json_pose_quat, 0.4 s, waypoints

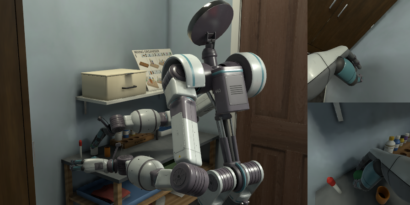R 678 408 65, 29 54 -79, 89 -45 2, 37, tips 21 28 153, 29 85 155, 6 86 155. L 332 614 98, 91 38 -18, 37 -93 -8, 22, tips 21 -37 154, 30 -80 155, 6 -79 155. Base. Camera -1296 1068 718, 86 -47 -19, -48 -88 0
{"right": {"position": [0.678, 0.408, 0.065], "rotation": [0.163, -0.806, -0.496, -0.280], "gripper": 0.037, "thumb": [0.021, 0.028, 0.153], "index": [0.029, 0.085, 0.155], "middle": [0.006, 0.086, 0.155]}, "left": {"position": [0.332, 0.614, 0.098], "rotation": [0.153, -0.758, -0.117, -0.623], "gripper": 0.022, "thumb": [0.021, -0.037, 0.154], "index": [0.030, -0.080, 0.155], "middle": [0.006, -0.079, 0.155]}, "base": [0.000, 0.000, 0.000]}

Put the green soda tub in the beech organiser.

{"right": {"position": [0.678, 0.389, 0.085], "rotation": [0.159, -0.812, -0.486, -0.282], "gripper": 0.022, "thumb": [0.023, 0.042, 0.150], "index": [0.029, 0.074, 0.153], "middle": [0.006, 0.082, 0.154]}, "left": {"position": [0.333, 0.614, 0.098], "thumb": [0.022, -0.037, 0.154], "index": [0.030, -0.079, 0.155], "middle": [0.006, -0.078, 0.155]}}
